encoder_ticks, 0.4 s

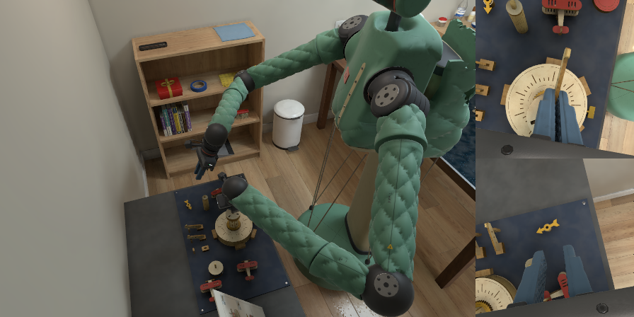R joints 60 14 -75 101 -141 89 62, 749 173 169, 42 13 -90, 29 -96 0, 22. L joints 39 69 -56 122 -102 66 -28, 614 313 137, 11 -37 -92, -96 -28 0, 3. Torso joints 797. Camera 564 1054 1136, 2 -71 -71, -100 1 -3
2730,2207,1192,3196,438,3057,2750,22,2493,2833,1410,3436,892,2794,1731,3,797

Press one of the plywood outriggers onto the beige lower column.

2730,2207,1192,3195,439,3057,2750,22,2488,2830,1407,3432,886,2789,1730,0,797
